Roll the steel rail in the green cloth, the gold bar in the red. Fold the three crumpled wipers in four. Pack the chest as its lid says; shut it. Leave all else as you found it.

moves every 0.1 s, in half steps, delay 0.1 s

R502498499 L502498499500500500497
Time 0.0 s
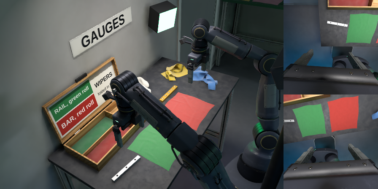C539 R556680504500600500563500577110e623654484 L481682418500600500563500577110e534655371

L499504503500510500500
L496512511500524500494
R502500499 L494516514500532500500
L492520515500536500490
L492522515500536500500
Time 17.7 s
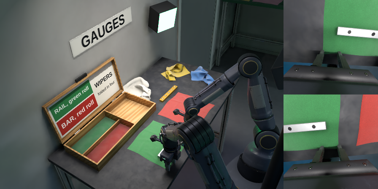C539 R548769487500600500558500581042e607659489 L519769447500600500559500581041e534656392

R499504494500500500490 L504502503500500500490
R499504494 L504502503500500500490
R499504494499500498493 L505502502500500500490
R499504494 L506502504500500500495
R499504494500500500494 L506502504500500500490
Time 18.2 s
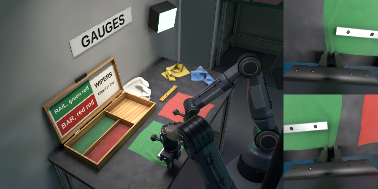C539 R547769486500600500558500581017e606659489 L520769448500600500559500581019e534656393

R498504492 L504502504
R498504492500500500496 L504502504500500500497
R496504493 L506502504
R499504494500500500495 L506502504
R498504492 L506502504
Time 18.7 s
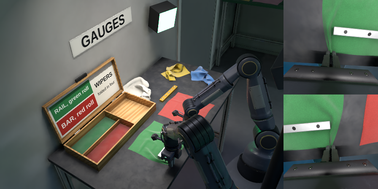C539 R546769485500600500558500581005e606659488 L521769449500600500558500581007e534657394

R498504492 L506502504
R496504493 L506502504
R498504492 L505502506
hold
hold
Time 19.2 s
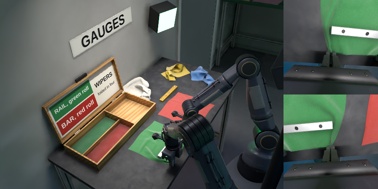C539 R545769483500600500558500581002e605659488 L522769450500600500558500581007e535657395

hold
hold
hold
R503494501498500496500 L502494499498500496500
R502486504495500494500 L500486500495500494500
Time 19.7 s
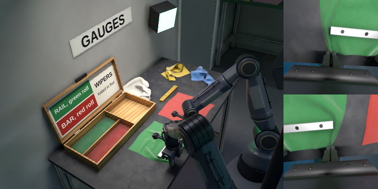C539 R545769483499600500558500581002e605659488 L522769451500600500558500581007e535657395

R499480507494500492500 L496478502494500492500
R497476508493500490500 L495474503493500490500
R496474506492500488500 L493474504492500488500
R493474508491500487500 L489474505491500487500
R489476510488500486500 L487476506490500485500
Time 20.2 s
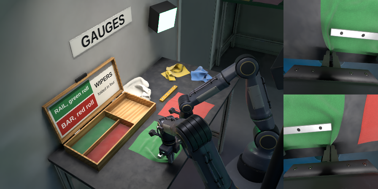C539 R545765485506600495558500581002e604660490 L521765451507600495558500581006e533658395

R487476511487500484500 L486478507487500484500
R487478513487500482500 L483480511487502482500
R484482513488500481500 L483482511487500482500
R482486513488500481500 L483486511487500482500
R482488513487500482500 L481488512487500482500
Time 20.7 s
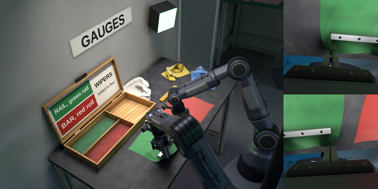C539 R541759488521597484558501581002e597665493 L517759454521596484559500581006e527662401

R483492515487500482500 L479492513489500483500
R482494513488500481500 L479494513489500483500
R480498514488500481500 L480498514486500480500
R480504514487500482500 L480502514486500480500
R480506514487500482500 L482506513487500482500
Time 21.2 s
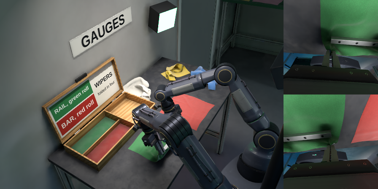C539 R535756493539588472558500581002e584675497 L510756458539588472559500581006e520671411

R484508513489500483500 L483508511488500486500
R487510511491500487500 L487512509491500487500
R490514507493500490500 L490514507493500490500
R491514504495500494500 L494514505495500494500
R495514503496500496500 L496512504496500496500
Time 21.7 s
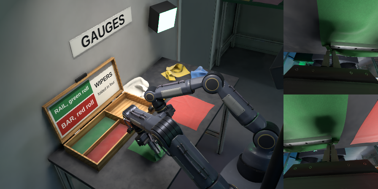C539 R531759496550578464559500581002e574687499 L506759461550578464559500581006e514682420

L496508502
hold
R502500499
hold
hold
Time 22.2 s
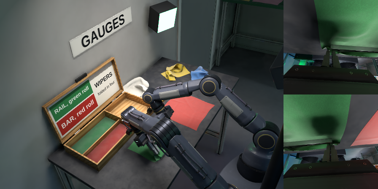C539 R530761496552577462559500581002e572690500 L505761462552577462559500581006e512685422

L502498499
R502500499500500500512 L501500497500500500507
R503502501 L501502497
R503504505500500500524 L498506496500500500519
R502506508 L493506495
R502506513502500499528 L488506495500500500525
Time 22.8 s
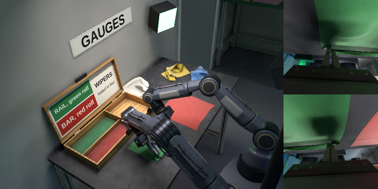C539 R530761497552577462559500581002e572691500 L505761461552577462559500581006e512685422

R501504515 L487504496
R499504516 L485504496
R496504515 L481504498
R492502515 L481502503
R487498513 L484498508
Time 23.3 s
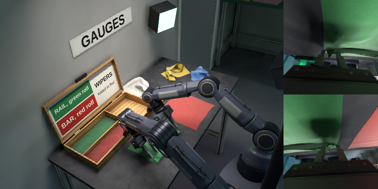C539 R530763501552577463559500581034e570694501 L500763461552576462559500581034e510688422

R487492511 L488492508
R490488507 L490488507
R496488504e481504480 L492486506
R496488504e470496453 L494488505
R496490502e474496457 L496490502
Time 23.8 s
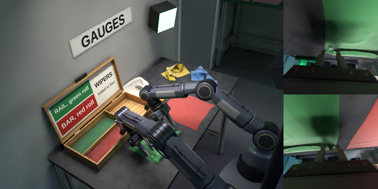C539 R527762504552576462559500581034e567697499 L496761463552576462559500581034e509691424

R497494499e488502481
Re496506497
hold
hold
hold
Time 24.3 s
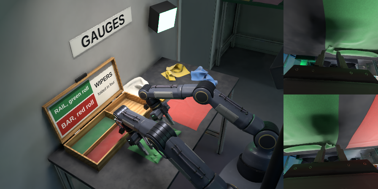C539 R526761505552577463559500581034e564696494 L496760463552576462559500581034e509692425

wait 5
R502494499 L502496499
R502484499e498488501 L502484499e497490499
R504470498e498472501 L502468499e497472499
R504456498e498460501 L504456498e498460501
R502446499e500458500 L502448499e501456502
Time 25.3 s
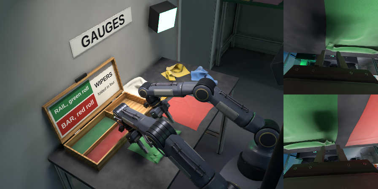C539 R526757505552577463559500581034e564692494 L496757463552576462559500581034e509688424

R502440499e500456500 L502442499e501454502
R502448499e498458501 L501448497e500456500
R501456497e498462501 L502454499e498460501
R502456499e498462501 L502454499e499460503
R502456499e498462501 L502456499e499460503
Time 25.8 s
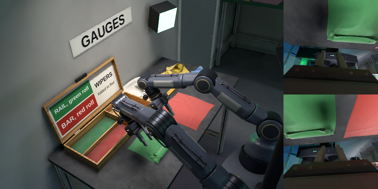C539 R526742504552577463558500581034e564680494 L496742463552577462559500581034e509675424

R502456499e498462501 L502456499e499460503
R502454499e498460501 L502454499e499460503
R504460498e498462501 L501460497e499462503
R504474498e496472502 L503474496e497472504
R502490499e496490502
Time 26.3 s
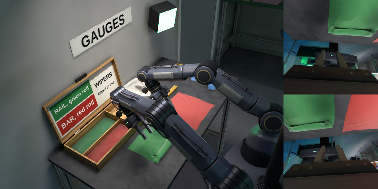C539 R526731505552577463559500581034e564668494 L496731463552577462559500581034e509663424

Re498504501 L502498499
hold
hold
hold
R503500496499494507500 L504500498507506501500
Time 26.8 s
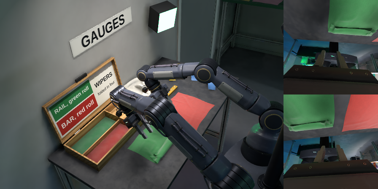C539 R526731505552577463559500581034e564666494 L496730463552576462559500581034e509662424

R504504496498488514500 L504504498514512502500
R506504495497484517500 L505504497519516502500
R506506495496482518500 L507506496520518504500
R506508495496480520500 L507508496520520504500
R506508495497478521500 L505508497520520504500
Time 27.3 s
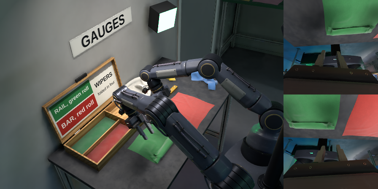C539 R526732504547581466549508587034e568660494 L497732463547582466567492574034e510657421

R504508496497476521500 L505510497521522505500
R506510495499476521500 L507512496521524505500
R506512495500474522500 L507510496521526505500
R506512495500474522500 L507510496521526507500
R506512495499474521500 L507512496521526507500
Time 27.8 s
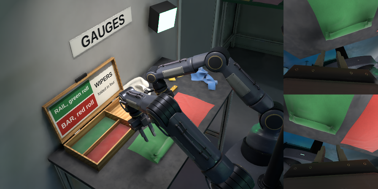C539 R528736503536590475523517596034e574652493 L498736462536590474583482552034e511651415

R506514495499472521500 L507514496519526506500
R506514495501472520500 L507514496519526506500
R506514495503472519500 L509514496517526507500
R506514495502472517500 L508514498517526507500
R505514493502474517500 L508514498515526508500
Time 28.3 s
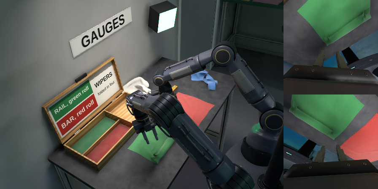C539 R529740501524596483494519598034e581646493 L500740462525595483594480527034e513645409

R505514493504474516500 L508514498513526509500
R505516493504472516500 L511516499513526509500
R503518492504472516500 L511518499513526509500
R503520492505472515500 L511520499513526509500
R503520487504472513500 L512522501512526510500
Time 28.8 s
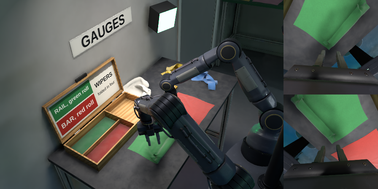C539 R530745500513599491467513593034e585642494 L502745461514599491599486500034e514643405

R503522487504470513500 L513522503513528512500
R501524488507470514500 L514522502511528513500
R500524487507470514500 L514522502510528511500
R499522485506472513500 L514524502508526512500
R499524485506472513500 L515526504508528512500
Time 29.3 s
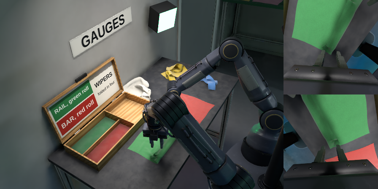C539 R530751496502600499442502581034e587641493 L505751462503600499597497474034e515641405

R500524487508472512500 L515524504508526512500
R500524487509472509500 L515522504505524511500
R498522487509476509500 L514522502505522511500
R498520487506478508500 L513522503505522511500
R498520487506478508500 L513520503504520509500
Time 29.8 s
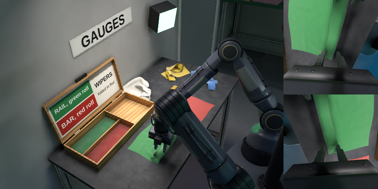C539 R529758493492600505424491564034e586641492 L509758463493600505588509453034e517641408

R499518489507482505500 L511516504504516507500
R501510493504490504500 L507510501503510505500
hold
L502498499
R500498500500500500500
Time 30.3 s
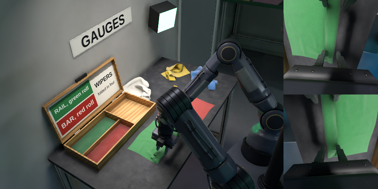C539 R529761491488599508418486555034e584641490 L510761464489599508582514445034e519641411

hold
R500504500 L500504500
R498512501 L498512501
R497518504 L496518502
R499518503 L496520502
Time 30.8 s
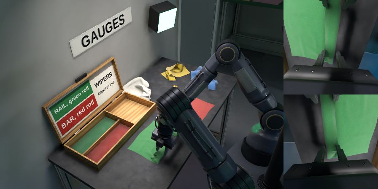C539 R528762492488599508418486555034e583642490 L510762464489599508582514445034e519642412

R498516501 L498518501
R498514501 L498514501
R500508500
hold
L502498499
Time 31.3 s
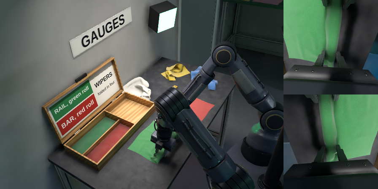C539 R527767492488599508418486555034e580645491 L509767465489599508582514445034e518644415

hold
R502500499500500500496 L502500499500500500496
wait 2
L502498499500500500496
L502498499500500500496
R502498499500500500496 L502498499500500500496
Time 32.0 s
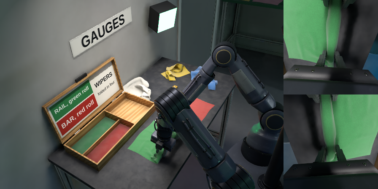C539 R527767492488599508418486555030e580645491 L509767465489599508582514445028e518645415

L500498500500500500496
R500498500500500500496 L500498500500500500496
hold
R502500499500500500496 L502500499501500502496
hold
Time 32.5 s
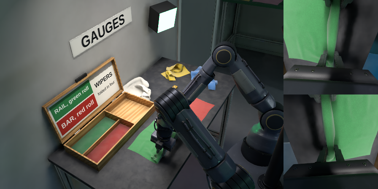C539 R527767492488599507418486555023e580645491 L509767465489599508582513445023e518645415

R502500499500500500496 L502500499500500500505
hold
R500500500501500502505
hold
hold
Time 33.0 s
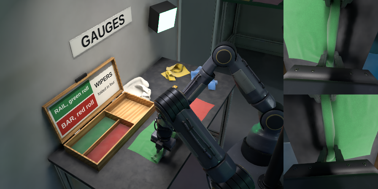C539 R527767492488599507418486555022e580645491 L509767465489599508582514445022e518645415

R504498498496500493500 L502498499496500496500
R504494496492500488500 L504494498492500488500
R504494496489502483500 L504492496489500483500
R506492495488502481500 L506490495488500481500
R506490495486500480500 L507490496486500480500
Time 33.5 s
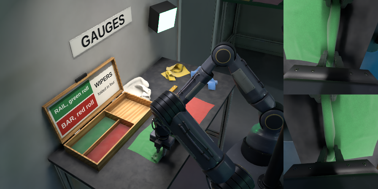C539 R528766492496600503417495556022e580647494 L510766465496600502583504444022e514647413

R507488496486500480500 L507490496485500479500
R507490496485500479500 L507490496487500478500
R506492495485500479500 L506492495487500478500
R506494495485500479500 L507494496487500478500
R506496495485500479500 L507494496485500479500
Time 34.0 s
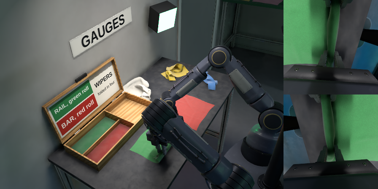C539 R529764491514599490418517555022e578653500 L511764464514599490581483445022e506654412

R506496495485500479500 L507494496485500479500
R506496495485500479500 L509496496484500477500
R506496495486500476500 L508498494486500476500
R508498494486500476500 L506498495486500476500
R506498495484500477500 L507498496484500477500
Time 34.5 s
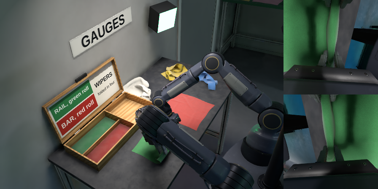C539 R531763490536590475426544550022e572663503 L512763463536590475574456449022e501663415

R507500496484502477500 L507500496484500477500
R507500496485500479500 L507500496485500479500
R508500494485500479500 L508500494485500479500
R508500494487500479500 L508500494486500480500
R506500495488500481500 L506500495487500479500
